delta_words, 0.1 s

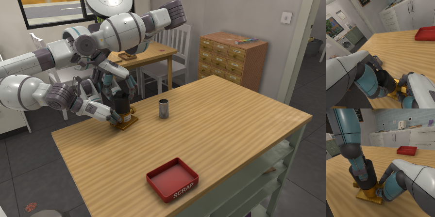R -229 567 846, 36 76 53, 82 1 -57, 5, tips 22 41 153, 23 79 154, 9 55 78. L -198 472 885, 0 100 -1, -100 0 -10, 59, tips 21 -17 153, 31 -98 155, 6 -95 155. Camera 1463, -1 52 85, 100 3 0

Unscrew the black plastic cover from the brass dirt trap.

R right 0 close 5t504534485i507463483m500500500 L up 2 tipaway 1 ccw 17 tipleft 1 close 15t503459490i499525495m501513497
